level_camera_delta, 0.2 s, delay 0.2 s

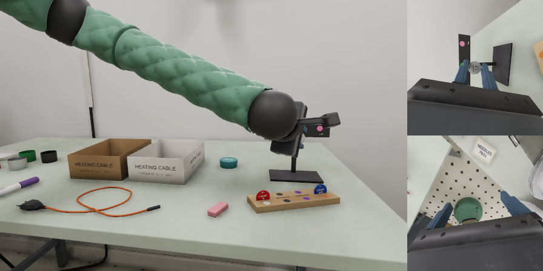R 263 10 150, 0 100 0, 66 0 -75, 110. L 230 132 597, 54 37 76, -25 93 -27, 29. Camera 253, -1 20 98, 100 3 0

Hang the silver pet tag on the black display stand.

R500500500500500500500 L501500507502503503497
